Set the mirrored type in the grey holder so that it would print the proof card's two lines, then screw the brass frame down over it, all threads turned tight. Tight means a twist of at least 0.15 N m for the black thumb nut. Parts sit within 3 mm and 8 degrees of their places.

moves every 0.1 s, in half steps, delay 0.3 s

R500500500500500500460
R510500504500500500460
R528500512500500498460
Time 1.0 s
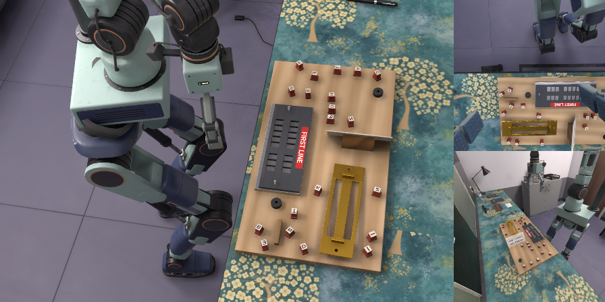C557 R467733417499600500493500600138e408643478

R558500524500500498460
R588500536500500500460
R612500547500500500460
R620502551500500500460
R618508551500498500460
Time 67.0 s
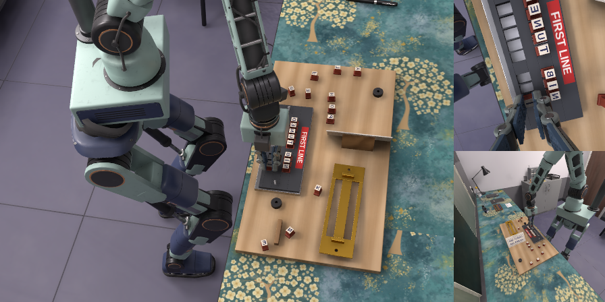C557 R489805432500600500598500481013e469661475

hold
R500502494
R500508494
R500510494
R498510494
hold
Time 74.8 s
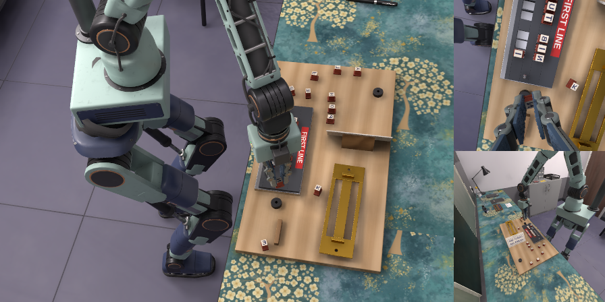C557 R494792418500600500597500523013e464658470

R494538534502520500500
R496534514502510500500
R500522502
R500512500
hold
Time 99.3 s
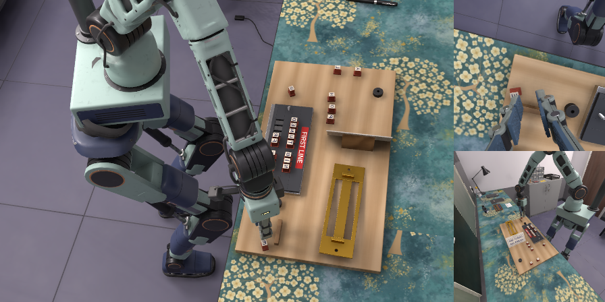C557 R485802388500600501472499596025e459665441

hold
hold
hold
R502508502500498500500
R502516502
R502522500
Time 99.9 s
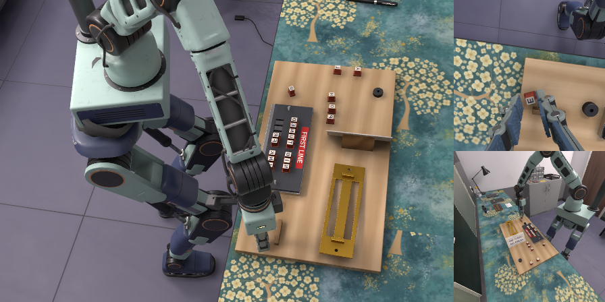C557 R484803384500600500479500598025e460668438

R500520500
R500514500
R500504500500500500485
hold
hold
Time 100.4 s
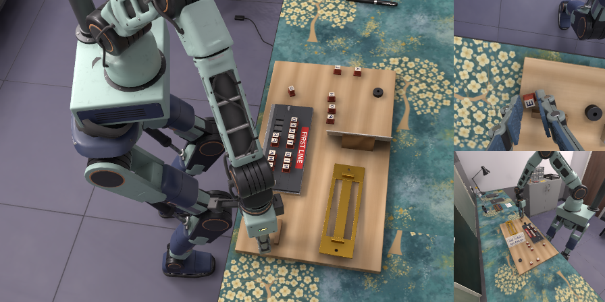C557 R485807384500600500478500598025e461670436

R500500500
hold
hold
R500498500500500500496
R500486500500500500505
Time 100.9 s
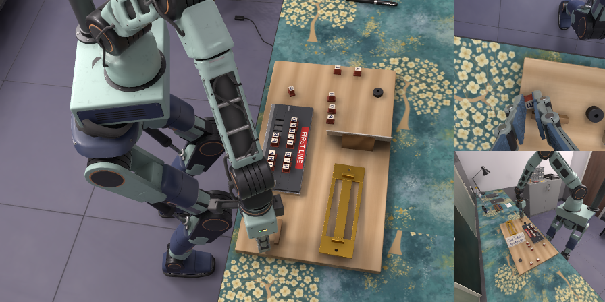C557 R485808384500600500478500598013e461670436

R500470502
R500452512500508500500e494474532
R502440524500518500500
R508436554502540500500
R512438582502562500500
R516452604502578502500
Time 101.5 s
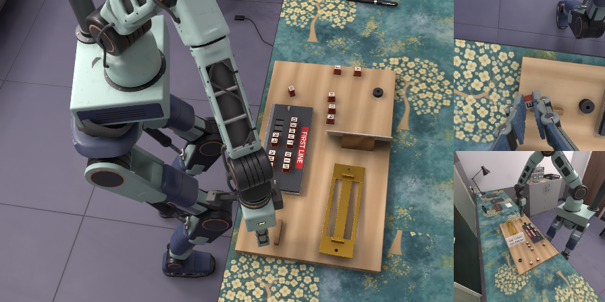C557 R485800385500600500482501598013e460667439

R515472610502582502500
R517490610502584500500
R515498614502588500500
R515500612502588500500
R515500612504588500500
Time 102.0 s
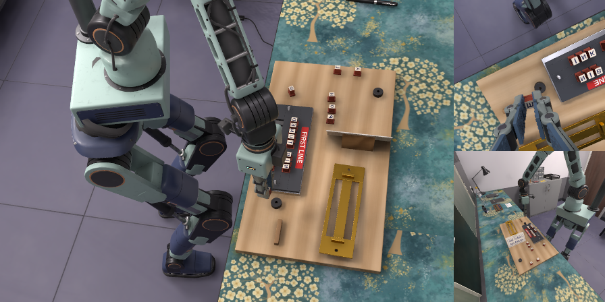C557 R488787410500600499544501590013e457655461

R517504614504588500500e492494572
R517510614502586500500e498498574
R516524606502580500500e508506564
R514538594502572500500e520514556
R510550566502552500500
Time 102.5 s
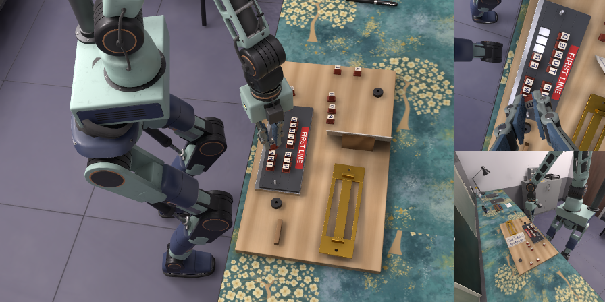C557 R492788440500600500596500530013e453651481

R506548538502528500500
R502538516502512500500
R500524504
R500510500
hold
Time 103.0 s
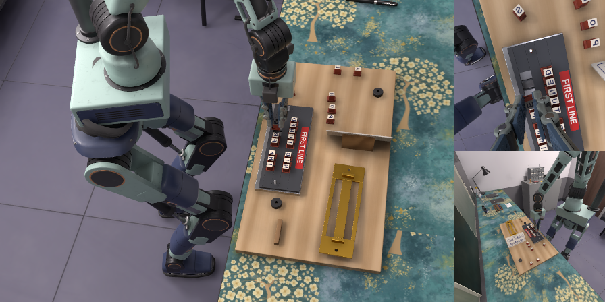C557 R494799458499600500598501482013e460656494

hold
R500500500
hold
R500504498
R502508496500502500500
R502512496
R500514498
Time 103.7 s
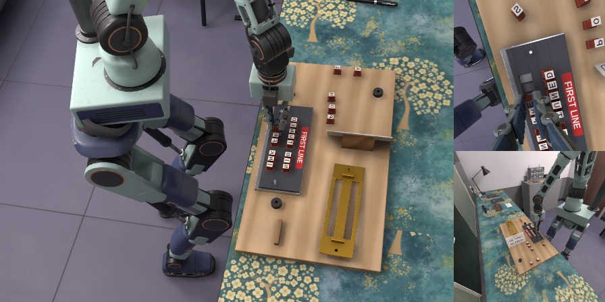C557 R494801458500600500598500482013e462657493

R500514500
R500512502
R500506500
hold
hold
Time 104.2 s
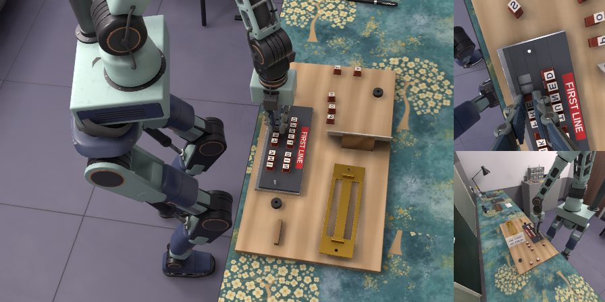C557 R495804458499600500598500481013e465659492

R500500500500500500511
hold
hold
hold
R500498500
R500492500
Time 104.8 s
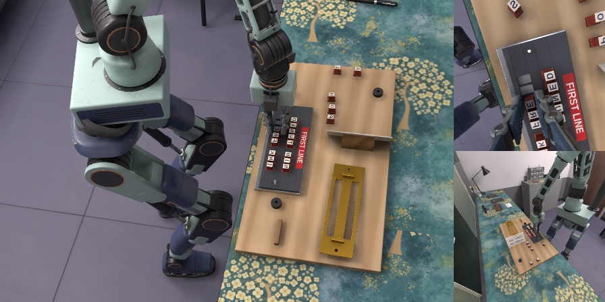C557 R495805458500600500598500481025e466659492

R500484500
R498480500500498500500
R502482506500486500500
R506488518500468500500
R510494532500442500500
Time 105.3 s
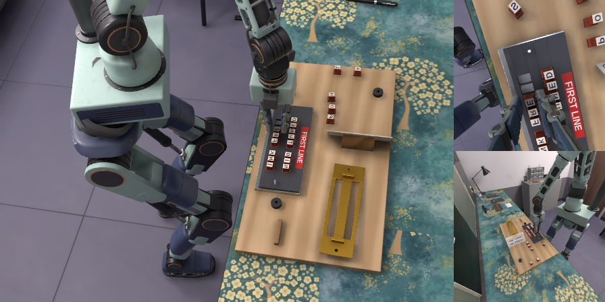C557 R495802458500600500598500481025e464658492

R514498546500418500500
R516500554500400500500
R518500556500394498500
R518500558500392498500
R516500558500394500500
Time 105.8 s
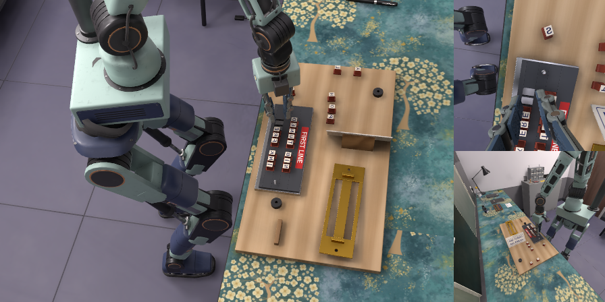C557 R497800466500600500595500531025e460656492

R518502560500392500500
R518502558500392500500
R516506552500404500500
R512510544500422500500
R510512530500444500500
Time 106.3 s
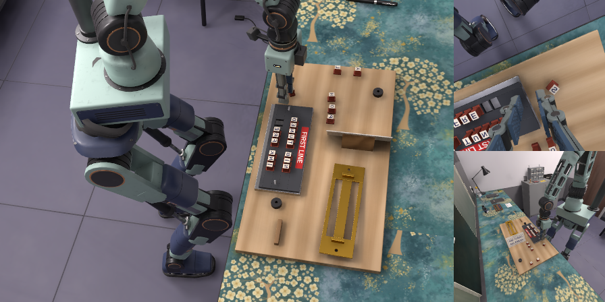C557 R502800481500600500523500597025e458655492

R504510514502472500500
R502506506502490500500
R500502500
hold
hold
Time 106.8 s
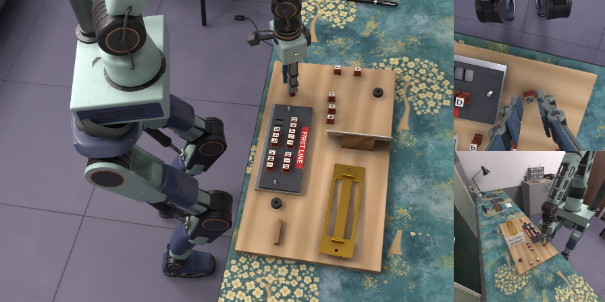C557 R504803489500600500470500595025e461656492

R500508500
R500516500
R500522498
R498520498
R500512500
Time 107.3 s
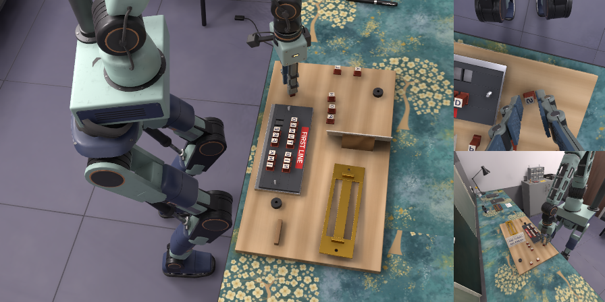C557 R504804490500600500470500595025e462657491

R500504500500500500485
hold
R500500500
hold
hold
hold
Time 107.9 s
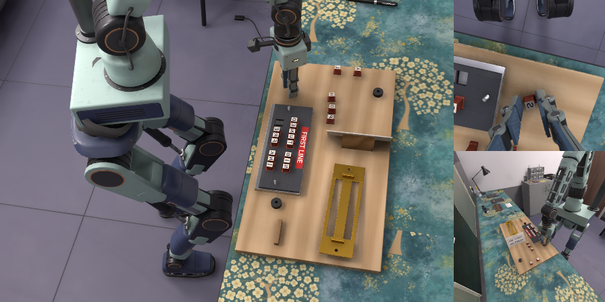C557 R504807489500600500470500595025e465659491

hold
hold
R500498500500500500496
R500488500500500500505
R498476500500502500500
R498460496500510500500
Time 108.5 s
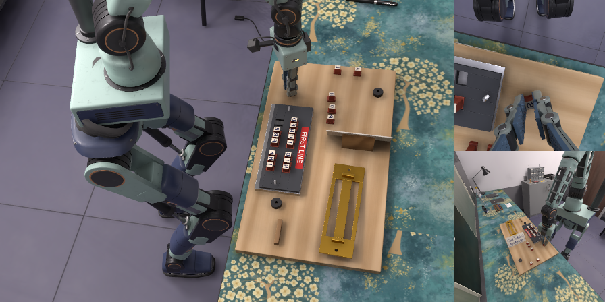C557 R504808489500600500470500595013e465659491

R496450490500522500500
R492448476500550500500
R488452464500578500500
R486470456500594500500e470488508
R486486452500604502500e484496512
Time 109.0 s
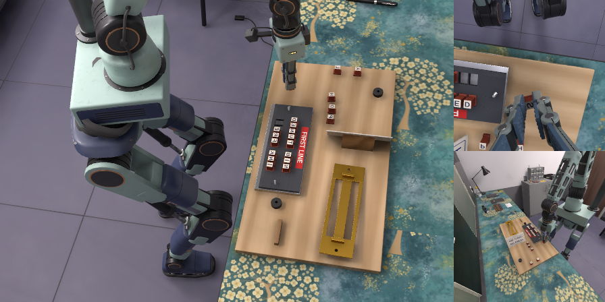C557 R503798488500600500483500598013e458654491

R484496450500606502500e496500508
R482500450500608502500e500500506
R484502452500606500500e504502508
R486502450500608500500
R486510454500600500500
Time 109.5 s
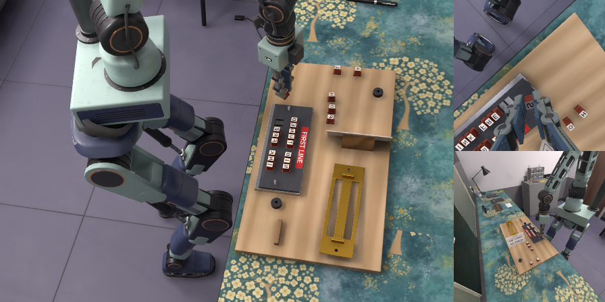C557 R499792475500600500568500573013e451651492

R486520460500588500500
R492530470498562500500
R496534484498534500500
R498530494500516502500
R500520498
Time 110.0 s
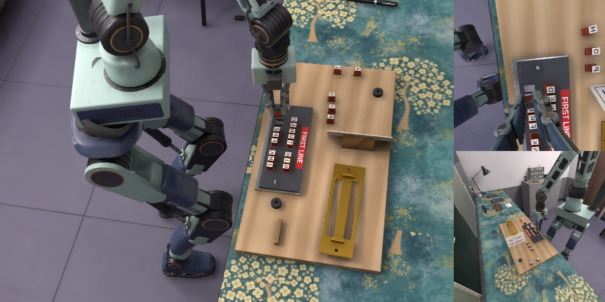C557 R496795464500600500600500492013e454653493

hold
hold
hold
hold
R500506500500498500500
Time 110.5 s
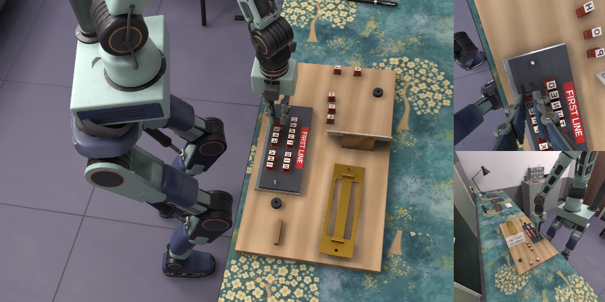C557 R495801462499600500598501481013e461657493

R500510498
R500512498
R500512500
R500514500
R500512500
R500508500
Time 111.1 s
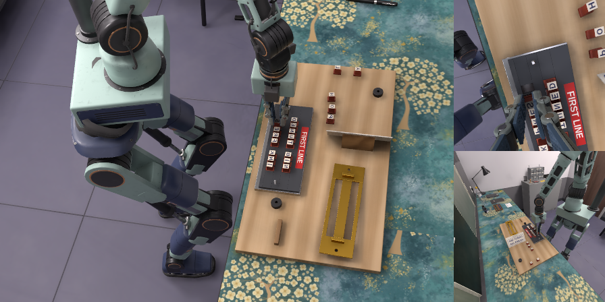C557 R495802462499600500598501482013e462657493

hold
hold
R500500500500500500511
hold
hold
